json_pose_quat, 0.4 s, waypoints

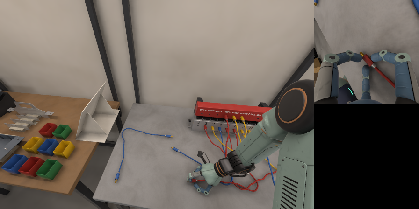R 300 84 869, -11 61 -79, 15 -77 -62, 26, tips 0 -21 133, 19 9 132, -19 9 132. Base. Camera 53 222 1565, 75 11 -66, 14 -99 0
{"arm": {"position": [0.300, 0.084, 0.869], "rotation": [0.326, -0.941, -0.088, 0.030], "gripper": 0.026, "thumb": [0.000, -0.021, 0.133], "index": [0.019, 0.009, 0.132], "middle": [-0.019, 0.009, 0.132]}, "base": [0.000, 0.000, 0.000]}

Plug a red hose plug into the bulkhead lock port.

{"arm": {"position": [0.300, 0.085, 0.863], "rotation": [0.330, -0.940, -0.088, 0.031], "gripper": 0.012, "thumb": [0.000, -0.015, 0.131], "index": [0.011, 0.006, 0.129], "middle": [-0.012, 0.007, 0.130]}}
